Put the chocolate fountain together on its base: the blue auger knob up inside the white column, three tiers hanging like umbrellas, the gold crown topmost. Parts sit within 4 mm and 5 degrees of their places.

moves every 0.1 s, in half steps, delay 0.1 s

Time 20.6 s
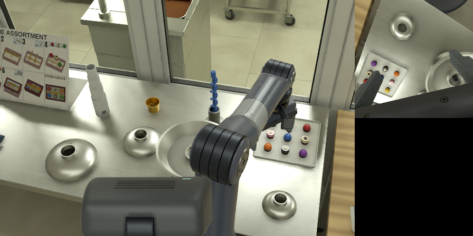C546 R552748456500600500412500453110e511671384

hold
B503503500
B509510500
B518519500
B526528500
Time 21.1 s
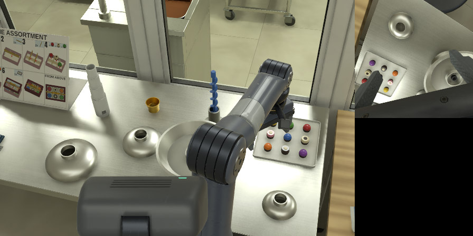C546 R548748457500600500412500453110e509671385

B533536500
B538541500
B542544500
B543545500
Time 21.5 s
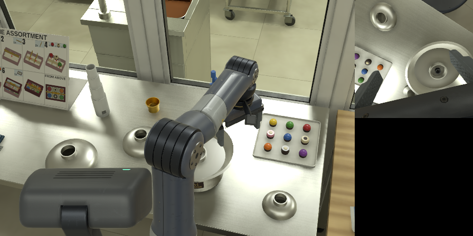C546 R527748462500600500412500452110e490671389

B542545500
B539542500
B534536500
B528529500
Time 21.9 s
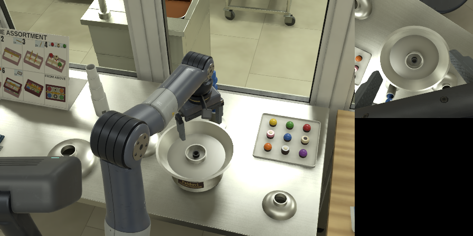C546 R501748469500600500412500452110e464671396

B521522500
B512513500
hold
hold
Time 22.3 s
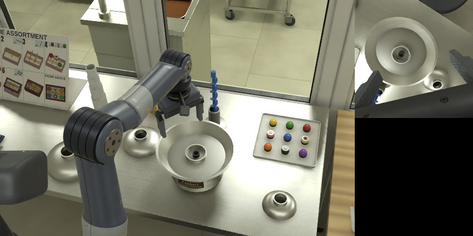C546 R490748472500600500412500452110e450671400

hold
hold
hold
hold
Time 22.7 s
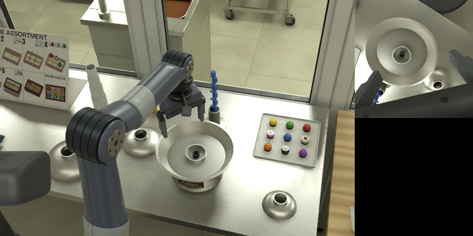C546 R491748472500600500412500452110e451671399

hold
R487502510496492498469
R473504523495482496500
R461508536493474495500
R454508542490470494500
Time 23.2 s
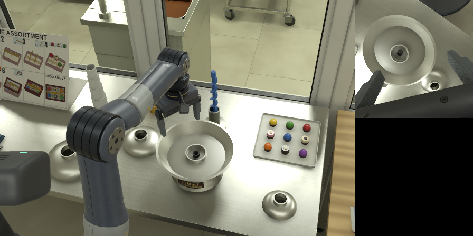C546 R488748474501600498415500447099e450671401

R448508547490466492500
R448510547490464492500
R450510546491466490500
R449508548493466491500
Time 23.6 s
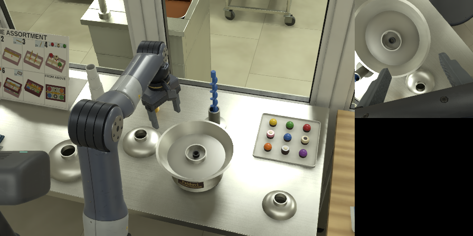C546 R477750484509599491431500427079e449674410

R450508546493466491500
R450508546494466489500
R449510548496466490500
R449508550496464490500
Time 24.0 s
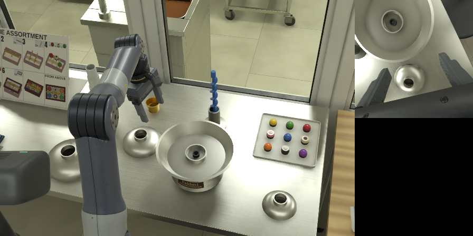C546 R466752495519598489452500412079e445677419

R451508549496466488500
R451508549496466488500
R451508549498466488500
R451508551498466488500
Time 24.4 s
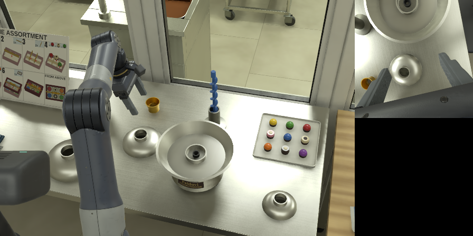C546 R455754506530595492477500403079e440681428

R451508551499466487500
R451508551501464487500
R451508549503466488500
R451508551503466488500
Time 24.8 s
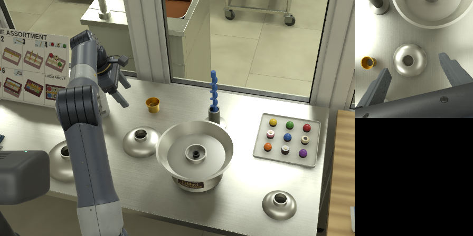C546 R444756518540591501503499400079e433686435

R450508553503466488500
R448506552503464488500
R448506552505464487500
R447506554507466488500
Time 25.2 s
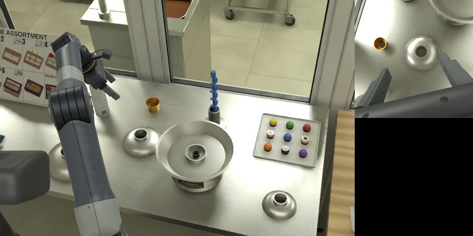C546 R433758530547587513529499404079e426692441

R447506554506466490500
R448508552506466490500
R448508552508464490500
R448506552508466490500
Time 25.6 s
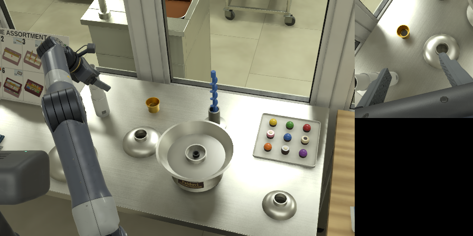C546 R421760542549582530553499415079e420697445

R448504552510466491500
R445506553510464491500
R446504551510466491500
R449506550509468493500
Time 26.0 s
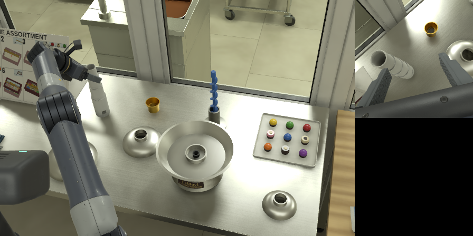C546 R410762554544576547573500432079e415703448

R460504538509474495500
R470502526508482497500
R486500514504490500500
hold
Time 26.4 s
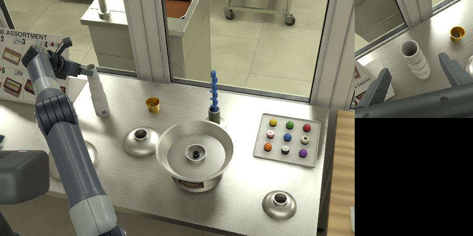C546 R400763563538571559585500447079e411708451

hold
hold
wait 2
R502496496
R504496495
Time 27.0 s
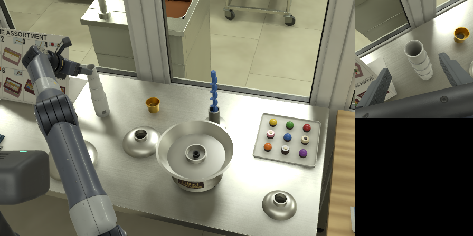C546 R400763563536571560586500448079e411708451

hold
hold
hold
R510516513
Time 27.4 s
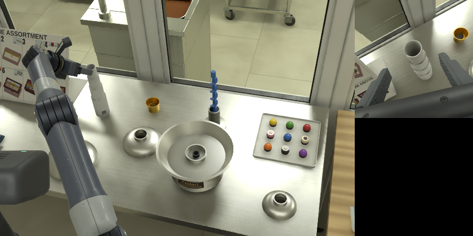C546 R400763563536571560586500448079e412707450

R519534527
R527546539
R527544539500500500470
R525538534
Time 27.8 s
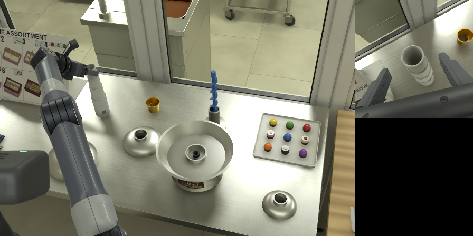C546 R404770570536571560586500448078e412713455

R518530525
R510514513
hold
R501498498
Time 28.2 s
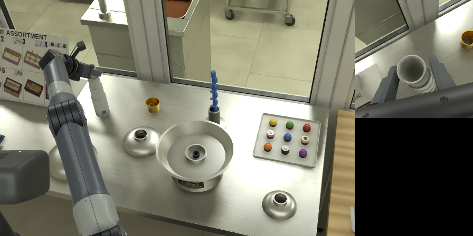C546 R407776574536571560586500448049e413721460

R501498498502500501478
R501498498
hold
hold
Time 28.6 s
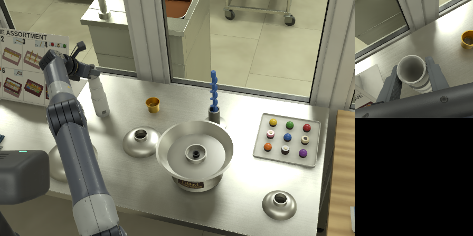C546 R407776574536571561586500448036e413720460

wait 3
R501498498500500500500
hold
hold
R504474495
R511448489500504500500
R536432472500516500500
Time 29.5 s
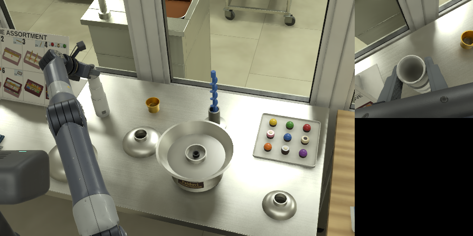C546 R407775574536571560586500448036e414720459

R559440451500526500500
R573446439502532501500
R581452432500534500500
R582460433500534500500
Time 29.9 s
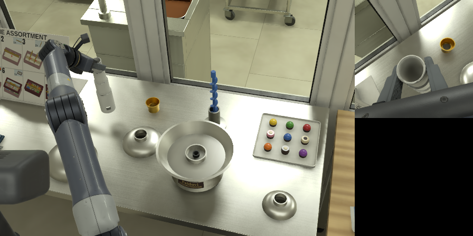C546 R418762565546571553576500434036e417708454

R583460431500536500500
R581458430500536500500
R581458430500536500500
R581460430500534500500
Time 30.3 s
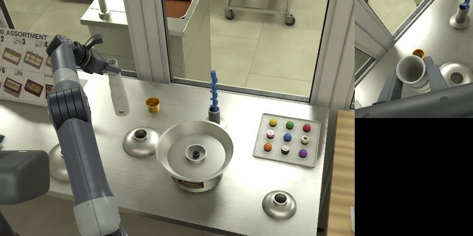C546 R436753550558571540556500417036e424697446

R582460428500534500500
R579460429500532500500
R582460428501532498500
R581462430500532500500
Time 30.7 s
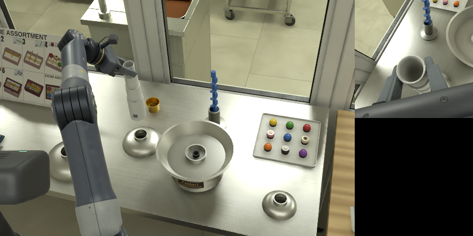C546 R453745535566571524534500406036e430689439

R579466429500532500500
R580472427500532500500
R581476426500534500500
R580482427500534500500
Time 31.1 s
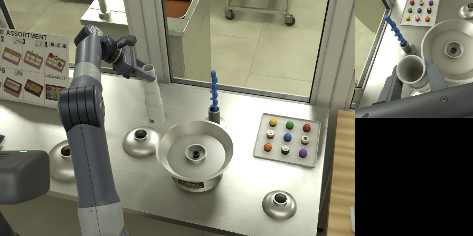C546 R471738519570571508511500401036e437683432

R580488427500532500500
R581494426500532500500
R578500427498532499500
R572510431498530499500
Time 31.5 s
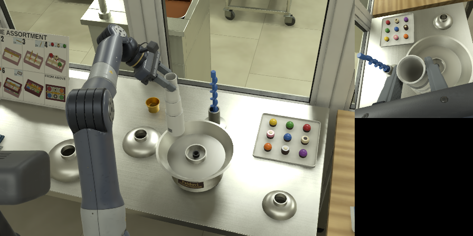C546 R488736503570571490486500401036e443680426

R561518441500526500500
R539530460500518500500
R517536479
R502522494500502500500
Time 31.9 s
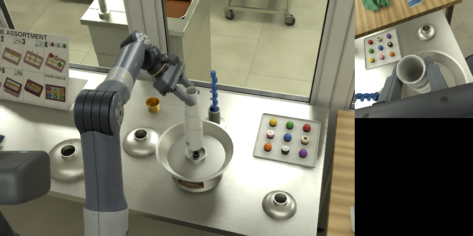C546 R501740491566571476467500406036e448679423

R501506498
hold
hold
hold
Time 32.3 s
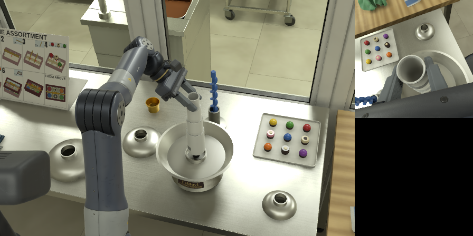C546 R502744490566571476466500406036e449679424

hold
R498496499
R496498498
hold
R498498499
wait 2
R501508498
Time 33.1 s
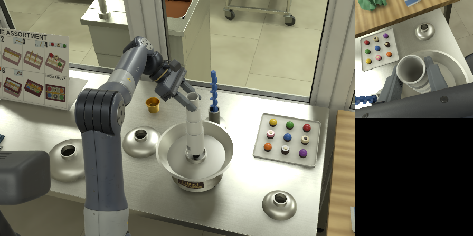C546 R502744490566571476466500406036e448679424

R502518496
R502524496
R501524498
R499524497
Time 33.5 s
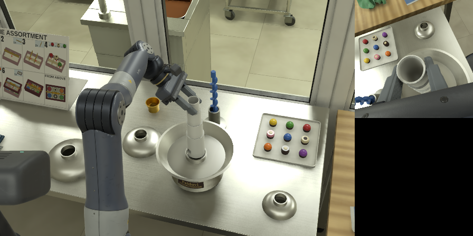C546 R502748490566571476466500406036e449680425

R499520497
R500512500
hold
hold
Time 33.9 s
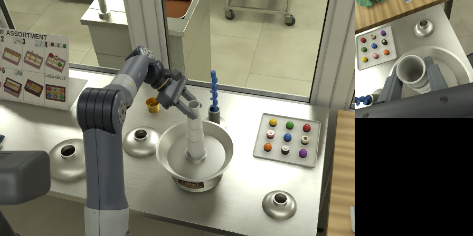C546 R502752490566571476466500406036e449680426

hold
R499498497500500500523
hold
hold
R501500498
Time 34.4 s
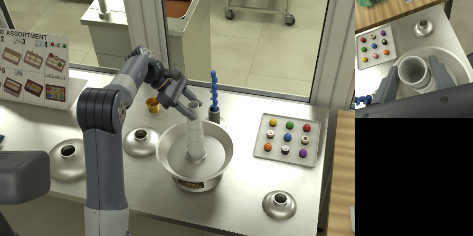C546 R502752490566571476466500406053e449680426

hold
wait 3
R483482504
R467464512
R453450528501496498500
